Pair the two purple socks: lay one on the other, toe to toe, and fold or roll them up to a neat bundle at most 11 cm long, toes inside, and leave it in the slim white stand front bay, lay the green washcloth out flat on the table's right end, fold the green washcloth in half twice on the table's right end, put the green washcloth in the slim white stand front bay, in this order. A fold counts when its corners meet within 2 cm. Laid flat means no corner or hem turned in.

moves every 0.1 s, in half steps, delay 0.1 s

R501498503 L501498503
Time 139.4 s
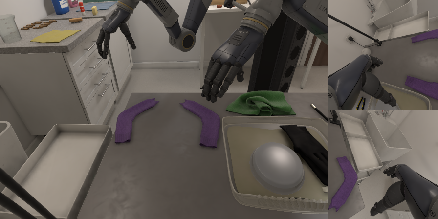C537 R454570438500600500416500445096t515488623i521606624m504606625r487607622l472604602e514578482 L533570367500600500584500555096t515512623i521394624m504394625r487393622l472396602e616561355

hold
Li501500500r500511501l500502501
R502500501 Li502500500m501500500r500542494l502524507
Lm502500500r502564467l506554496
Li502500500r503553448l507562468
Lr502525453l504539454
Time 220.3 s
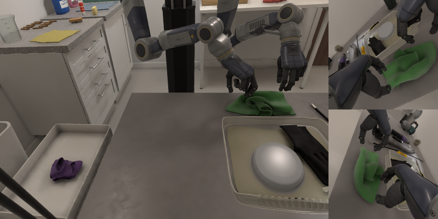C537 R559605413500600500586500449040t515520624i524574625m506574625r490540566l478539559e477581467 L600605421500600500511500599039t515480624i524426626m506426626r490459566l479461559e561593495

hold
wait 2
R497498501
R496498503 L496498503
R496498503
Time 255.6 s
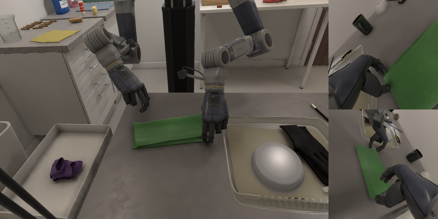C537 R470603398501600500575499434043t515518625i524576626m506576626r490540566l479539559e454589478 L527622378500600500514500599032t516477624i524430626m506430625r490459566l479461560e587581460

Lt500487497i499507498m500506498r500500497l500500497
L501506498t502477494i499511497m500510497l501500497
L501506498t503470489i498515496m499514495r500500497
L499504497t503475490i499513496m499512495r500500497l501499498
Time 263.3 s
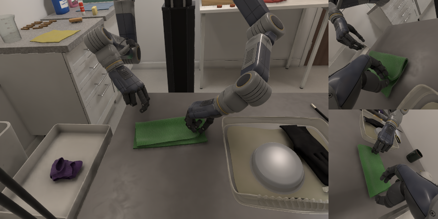C537 R470603398501600500575500434043t515518625i524576626m506576626r490540566l479539559e454589479 L519619381485599502586514450005t516463625i524442625m506445625r490460567l479461560e580560431

Lt499495500i500505500m500505500
Lt500495500i500505500m500505500
Lt500494500i500505500m500505500
Li500505500
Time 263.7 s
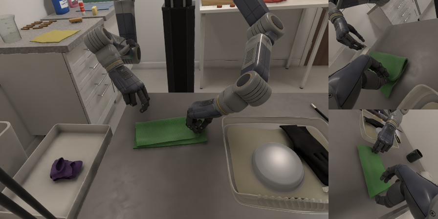C537 R470603398501600500575500434043t515518625i524576626m506576626r490540566l479539559e454589479 L519619381485599502586514450000t515459625i524447625m507450626r490460567l479461560e580560431

Lt500494499i500505499
Lt500492497m499505497r500500499l500500499
Lt502476491i497511496m498511493r500500497l500500498
Lt504464483i495516493m497517489l501500497
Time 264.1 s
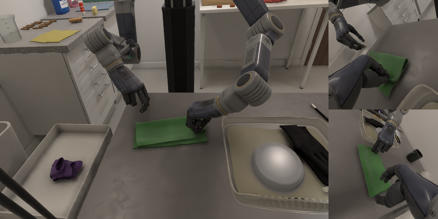C537 R470603398501600500575500434043t515518625i524576626m506576626r490540566l479539559e454589479 L519619381485599502586514450000t515457625i524450625m507452626r490460566l479461560e580560431

Lt504461480i494518492m497518488r500500497
Li493519491r500500497l501499497
L502498501r500500497
L504498500t505463480r500500497l500500498
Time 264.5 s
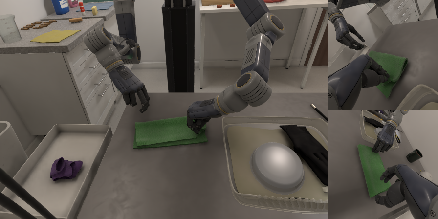C537 R470603398501600500575500434043t515518625i524576626m506576626r490540566l479539559e454589479 L519619381485599503586514450000t515453625i524451625m506454625r490460562l479460556e580560431

L505500498r500500497l500500498
L505500498l500500498
L504500500i493517492r500499497l500499498
L507500499l500499498
